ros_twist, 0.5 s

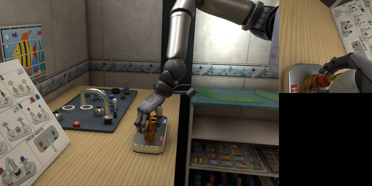R 500 -11 57, 0 0 -100, 91 42 0, 28, tips 13 20 104, 20 61 105, 5 61 105, -8 34 54. Base. Camera 622 707 396, -12 -95 -29, -99 12 1

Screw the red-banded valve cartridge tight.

twist: {linear: {x: 0.001, y: 0.000, z: 0.000}, angular: {x: 0.00, y: 0.00, z: 0.00}}
gripper: {position: 0.025}
thumb: {thumb_x: 0.000, thumb_y: -0.001, thumb_z: 0.000}
index: {index_x: 0.000, index_y: -0.013, index_z: 0.002}
middle: {middle_x: -0.001, middle_y: -0.008, middle_z: -0.001}
ring: {ring_x: 0.000, ring_y: 0.000, ring_z: 0.000}
cmd_vel: {linear: {x: 0.000, y: 0.000}, angular: {z: 0.000}}
